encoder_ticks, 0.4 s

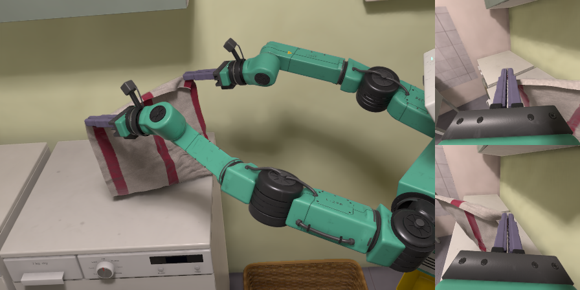R joints 110 2 -102 27 -89 24 19, 770 32 1223, 94 29 -18, 30 -96 -1, 2. L joints 109 29 -111 43 54 -29 -122, 801 343 1226, 96 21 -21, 22 -98 0, 2. Torso joints 710. Camera -108 875 1799, 57 -60 -56, -76 -64 -8
3299,2069,885,2350,1033,2320,2261,2,3287,2373,786,2535,2657,1716,655,2,710

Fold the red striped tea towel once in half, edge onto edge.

3304,2073,866,2362,1032,2315,2280,3,3284,2380,785,2544,2644,1718,668,0,751
